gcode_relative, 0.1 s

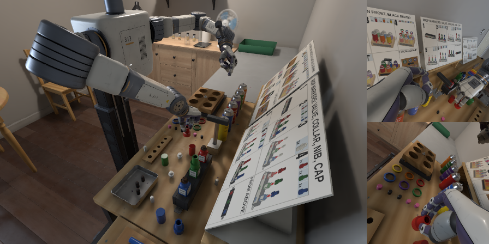R 409 -75 109, 0 3 -100, 14 99 3, 12, tips 16 31 124, 24 58 125, 6 59 125, -11 43 55, -22 41 51. L 455 154 284, -26 -72 -64, -94 34 0, 0, tips 33 -78 95, 28 -110 121, 5 -40 64, -9 -38 59, -22 -37 55. Base. Camera 684 -635 601, -37 71 -60, 89 46 -1

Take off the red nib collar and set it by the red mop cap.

T1 G91 G1 X-1.6 Y0.8 Z-3.3 A0.0 B0.1 C-2.0 S0.0
T1 M100 (thumb) -1.2 0.7 -0.7
